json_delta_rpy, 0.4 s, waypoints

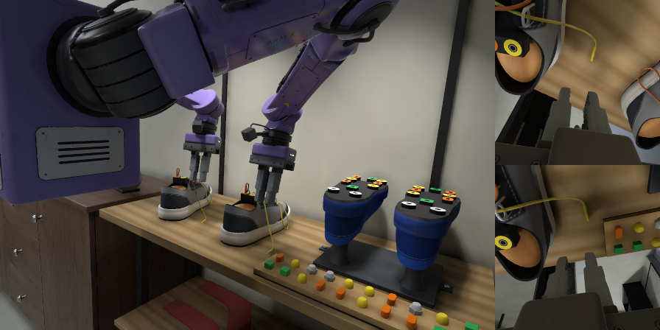R 431 -188 929, -24 -1 -97, 2 -100 0, 19. L 448 61 931, -22 -8 -97, 39 -92 -2, 18. Base. Camera -131 -578 1124, 77 61 -17, 63 -78 5

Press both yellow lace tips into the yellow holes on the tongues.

{"right": {"position": {"x": 6.9, "y": -19.2, "z": -86.7}, "rotation": {"roll": 0.0, "pitch": 28.9, "yaw": -0.7}}, "left": {"position": {"x": 14.3, "y": -19.6, "z": -88.7}, "rotation": {"roll": -13.1, "pitch": 26.0, "yaw": -3.1}}, "base": {"forward": -0.1, "left": 0.0, "turn_left": 0.1}}
